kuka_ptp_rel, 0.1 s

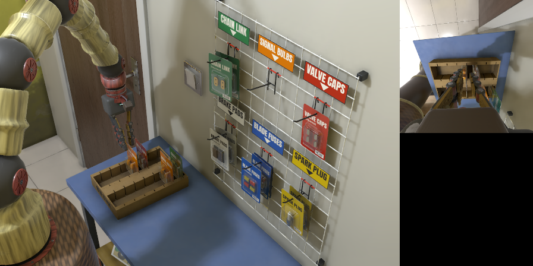R joints -54 37 33 77 -11 40 -39, 408 458 133, 3 -17 -98, 98 20 -1, 16. Torso joints 407. Base. Camera 133 -851 1249, 29 71 -64, 92 -39 -1

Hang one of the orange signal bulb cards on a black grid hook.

GRIP(0.4)
